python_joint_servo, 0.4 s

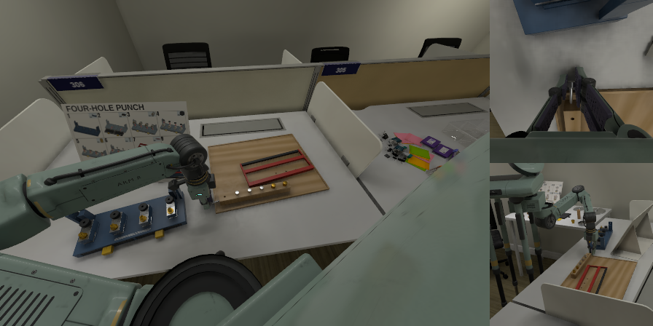R joints -56 107 89 139 -102 -78 30, 533 -75 23, 0 1 -100, 93 -37 0, 13. Torso joints 564. Base. Head -32 48. Camera 223 -42 542, 57 -36 -74, -53 -85 0
arm.servo_j([-0.983, 1.860, 1.558, 2.423, -1.773, -1.369, 0.525])
arm.gripper.move(0.013)
torso.move(0.564)
base.move(0.000, 0.000, 0.000)
head.move(-0.560, 0.838)

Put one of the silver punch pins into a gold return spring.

arm.servo_j([-1.038, 1.867, 1.552, 2.413, -1.784, -1.370, 0.591])
arm.gripper.move(0.000)
